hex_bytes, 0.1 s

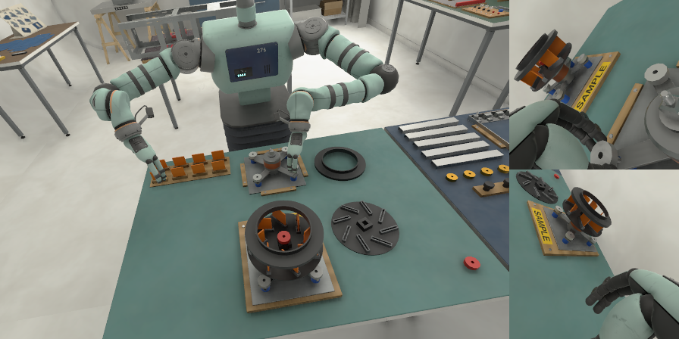R -318 472 531, 0 100 0, 60 0 -80, 42, tips 13 12 104, 20 66 105, 6 67 105. L 66 582 638, 0 100 0, 21 0 98, 22, tips 13 -19 104, 20 -53 105, 5 -54 106. Base. Camera 644, -7 67 74, 99 10 0

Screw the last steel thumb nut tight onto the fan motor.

8008008008008008007C98008008008008008008008008008077F1839800800800E86800800800800800800800800800800800800
